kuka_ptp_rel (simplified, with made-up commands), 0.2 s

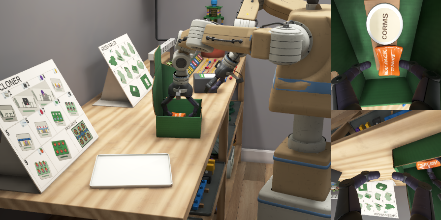R joints 113 4 -120 118 -70 -23 117, 432 -131 909, 55 -4 -84, 8 100 0, 24, tips 0 -20 130, 0 20 130. L joints 93 -10 -113 50 -63 15 -3, 486 26 837, 9 -13 -99, 92 39 3, 60, tips 0 36 134, 0 -41 135. Torso joints 475. Base. Camera -320 1594 1409, 46 -84 -29, -88 -48 0

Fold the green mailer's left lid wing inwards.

R: GRIP(23.7)
L: PTP_REL {A1 3.50, A2 2.05, A3 2.84, A4 4.61, A5 -2.93, A6 -0.11, A7 1.59}
L: GRIP(54.3)
L: SET_index({index_x 0.0, index_y 1.0, index_z -0.3})
